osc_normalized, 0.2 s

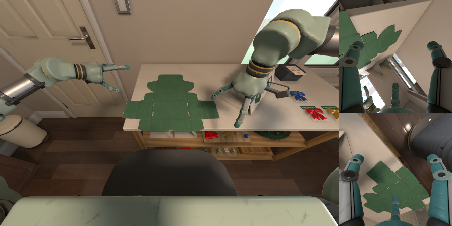R 392 -248 179, 0 0 -100, -35 94 0, 142, tips 0 -82 147, 71 41 147, -71 41 147. L 613 258 174, 61 -64 -48, 78 60 19, 142, tips 0 82 147, 71 -41 147, -71 -41 147. Base. Head 0 52. Camera 101 1 509, 62 0 -79, 0 -100 0

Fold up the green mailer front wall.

[0.000, -0.002, 0.000, 0.000, 0.000, 0.000, -1.00, 0.000, 0.000, 0.000, 0.000, 0.000, 0.000, 0.000, 0.000, 0.000, 0.040, -0.122, -0.090, -0.097, 0.323, 0.127, -1.00, 0.000, 0.000, 0.000, 0.000, 0.000, 0.000, 0.000, 0.000, 0.000, 0.000, 0.000, 0.000, 0.000, 0.000]
